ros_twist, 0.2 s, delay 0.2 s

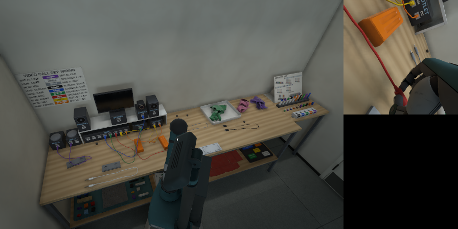R 78 -462 38, -37 -17 -91, 56 -83 -7, 3, tips 18 34 106, 18 58 108, 7 45 63. Base. Camera -68 552 1282, 18 -73 -66, -96 -27 3

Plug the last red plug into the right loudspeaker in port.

twist: {linear: {x: 0.024, y: -0.008, z: 0.170}, angular: {x: 0.07, y: 0.13, z: 0.22}}
gripper: {position: 0.000}
thumb: {thumb_x: 0.000, thumb_y: 0.000, thumb_z: 0.000}
index: {index_x: 0.000, index_y: 0.000, index_z: 0.000}
middle: {middle_x: 0.000, middle_y: 0.000, middle_z: 0.000}
cmd_vel: {linear: {x: 0.000, y: 0.000}, angular: {z: 0.00}}
